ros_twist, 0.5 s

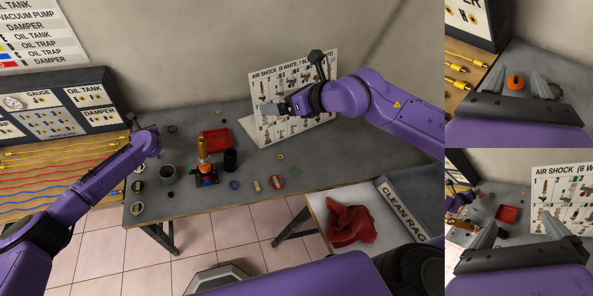R 517 -266 288, 71 34 -62, 43 -90 0, 94. L 731 177 53, 84 20 -50, 23 -97 0, 53. Base. Camera 123 -17 651, 59 -13 -80, -22 -98 0

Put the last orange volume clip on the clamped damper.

right_twist: {linear: {x: 0.000, y: 0.000, z: 0.000}, angular: {x: 0.00, y: 0.00, z: 0.00}}
right_gripper: {position: 0.094}
left_twist: {linear: {x: 0.000, y: -0.001, z: -0.054}, angular: {x: 0.00, y: 0.00, z: -0.23}}
left_gripper: {position: 0.053}
cmd_vel: {linear: {x: 0.000, y: 0.000}, angular: {z: 0.000}}
